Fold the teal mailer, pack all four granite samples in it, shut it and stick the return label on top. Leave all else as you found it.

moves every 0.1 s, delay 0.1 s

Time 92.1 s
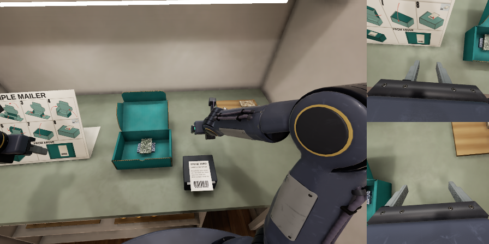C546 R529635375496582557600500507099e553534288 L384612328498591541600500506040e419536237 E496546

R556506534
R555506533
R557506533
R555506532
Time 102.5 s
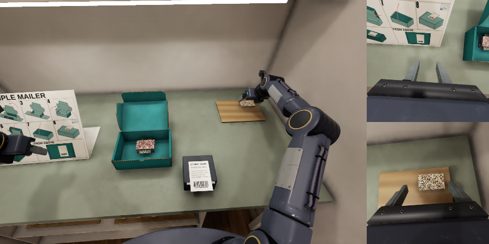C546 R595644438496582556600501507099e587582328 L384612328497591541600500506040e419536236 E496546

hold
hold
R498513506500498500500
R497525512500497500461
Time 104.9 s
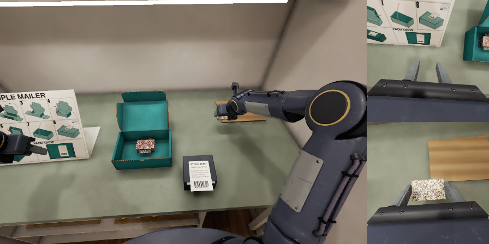C546 R550636398496582557600500508079e569543302 L384611328497591541600500506040e419536237 E496546

R451495457
R450495456
R450496456500501500500
R451496458
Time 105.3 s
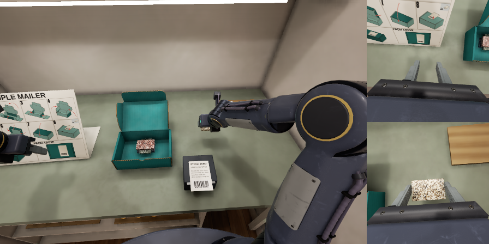C546 R528634380496582557600500508079e556535292 L384611328497591541600500506040e419536237 E496546

R447496464e475495486
R442497472e472499493
R438498483e465503500
R435499491
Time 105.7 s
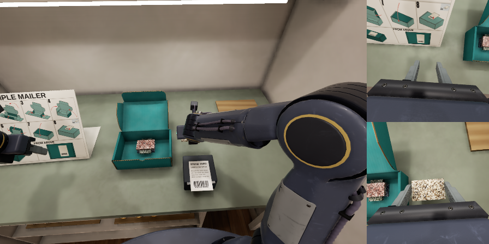C546 R503633364497582558600499507079e540534285 L384612328497591541600500506040e419536237 E496546

R434500496500500501500
R435500497
R435499497500500501500
R435499497
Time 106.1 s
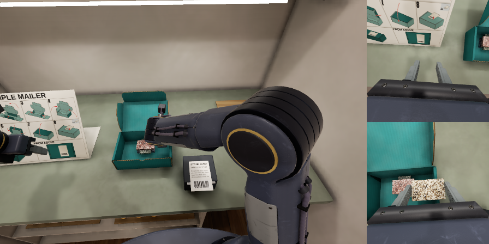C546 R475633363497582557600500506079e523539288 L384612328497591541600500506040e419536237 E496546

R455500498
R480499499
hold
R503498499
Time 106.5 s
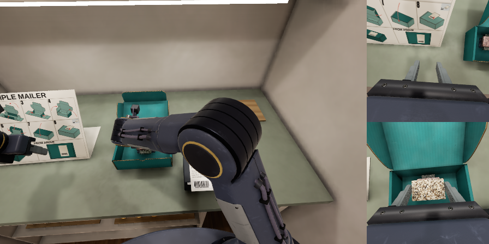C546 R460634362496582557600500506079e516543289 L384612328497591541600500506040e420536237 E496546

R502500499
R500512504
R500529511
R501536511
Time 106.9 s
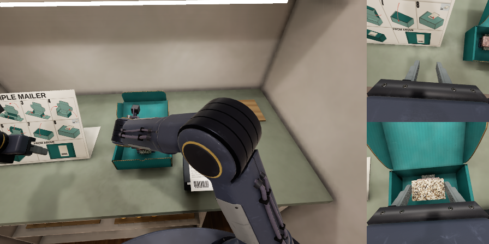C546 R460635363496582557600500507079e514544290 L384612328498591541600500506040e419536237 E496546

R501531504500500500516
R501518499
R501507498
hold
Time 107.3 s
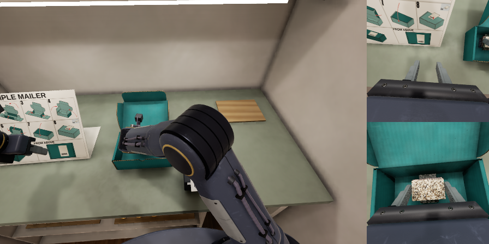C546 R460648366497582557600500506079e508550293 L384612328497591541600500506040e419536237 E496546

hold
hold
hold
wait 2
R501487499
